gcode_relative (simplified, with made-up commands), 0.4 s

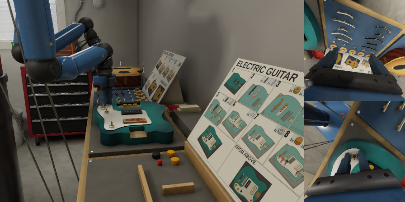R 313 26 941, 0 0 -100, 80 61 0, 27. L 352 286 1065, 37 0 -93, 0 100 0, 94. Base. Camera 151 -1036 1260, 32 90 -28, 94 -33 1

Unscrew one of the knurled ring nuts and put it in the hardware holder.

T1 G91 G1 X0.1 Y0.1 Z-0.4 A-0.1 B0.0 C-13.4 S7.6
